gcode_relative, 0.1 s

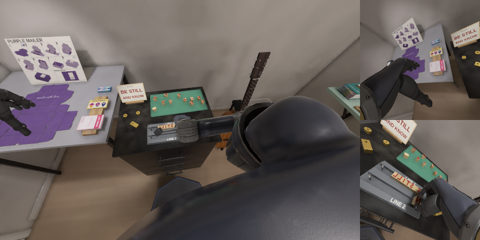R 352 -181 888, 0 0 -100, 92 -38 0, 9, tips 15 30 125, 16 65 126, 7 43 67, -10 41 60, -22 41 54. L 511 264 1141, 0 0 -100, -100 0 0, 96, tips 15 12 123, 21 -106 124, 4 -106 125, -13 -107 122, -28 -104 102. Base. Head -31 57. Camera 93 -35 1448, 47 -28 -84, -51 -86 0

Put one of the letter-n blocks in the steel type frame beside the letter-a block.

T1 G91 G1 X-0.5 Y-0.1 Z-6.4 A0.0 B0.0 C0.0 S0.0
